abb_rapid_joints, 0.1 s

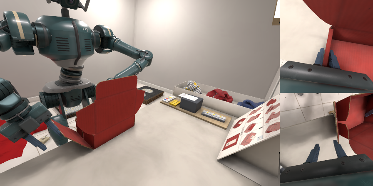R joints 44 63 -57 105 -95 63 -148, 449 -241 897, 16 43 -89, -4 90 43, 46. L joints 73 28 -115 112 -150 81 -78, 428 117 823, 53 15 -84, 3 -99 -16, 18. Torso joints 439. Base. Camera 889 -302 1223, -63 69 -37, 72 69 7
T_ROB_R: MoveAbsJ [44.3,62.7,-57.4,104.8,-94.6,63.5,-147.6], vmax, fine, tool0;
T_ROB_R: g_MoveTo 46.5;
T_ROB_L: MoveAbsJ [72.7,27.9,-114.7,111.8,-150.0,80.8,-78.5], vmax, fine, tool0;
T_ROB_L: g_MoveTo 18.2;
Set_torso [439.1];
Set_base [0.0,0.0,0.0];

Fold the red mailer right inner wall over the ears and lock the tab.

T_ROB_R: MoveAbsJ [46.0,60.5,-57.6,107.1,-96.7,65.3,-142.8], vmax, fine, tool0;
T_ROB_R: g_MoveTo 57.0;
T_ROB_L: MoveAbsJ [72.2,26.8,-115.3,110.8,-150.9,82.0,-78.0], vmax, fine, tool0;
T_ROB_L: g_MoveTo 15.4;
